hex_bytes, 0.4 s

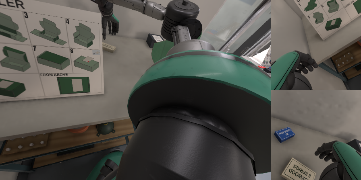R -103 287 668, 1 100 -1, 23 0 97, 79, tips 15 0 124, 21 94 125, 4 94 125, -13 94 122, -27 96 107. L -390 199 -120, 1 100 -2, 36 -2 -93, 62, tips 15 -8 124, 21 -86 125, 4 -85 125, -13 -86 121, -27 -88 109. Base. Head -62 42. Camera 1166, 18 74 65, 97 -24 0

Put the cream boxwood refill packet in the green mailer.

7F4829AC37E28097E331E7FF80D8008007F38008008008008008008007FF7F1808800800800800800800594800800800800800800800800800800800800800800800800800800800800
